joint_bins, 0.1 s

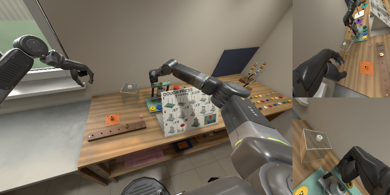R joints 80 40 -77 70 72 -47 12, 673 -226 212, 16 6 -98, 92 34 18, 0, tips 21 44 80, 18 45 124, 6 44 74, -10 40 67, -22 39 60. L joints 87 35 -61 70 91 -80 -22, 587 176 333, 0 0 -100, -58 82 0, 27, tips 15 -26 125, 24 -68 125, 6 -68 125, -10 -40 66, -21 -39 59. Torso joints 354. Base. Head -15 42. Camera 77 -21 632, 71 -19 -68, -26 -97 0

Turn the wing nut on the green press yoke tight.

127 131 129 131 129 128 127 0 128 128 128 128 128 128 128 128 128 128 128 128 128 128 128 128 128 128 129 128 128 128 72 128 128 128 128 128 128 128 128 128 128 128 128 128 128 128 128 128 128 128 128 128
